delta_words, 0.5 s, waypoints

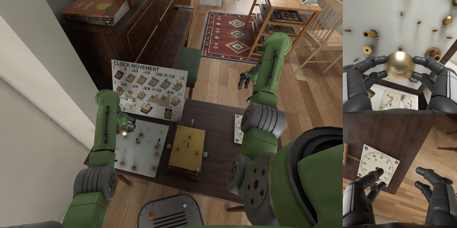R 383 557 510, 0 100 0, -21 0 98, 69, tips 18 -43 146, 18 43 147, -18 43 147, -18 -43 147. L -254 710 384, 0 100 0, -99 0 -13, 48, tips 18 32 133, 18 -32 132, -18 -34 134, -18 32 131. Base. Camera 761, 0 82 57, 100 0 0

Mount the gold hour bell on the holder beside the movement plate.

R right 0 open 1i500500500m500500500r500500500 L right 178 up 46 away 33 cw 11 close 15t500498500i500505498m500505499r500493497 B500500500
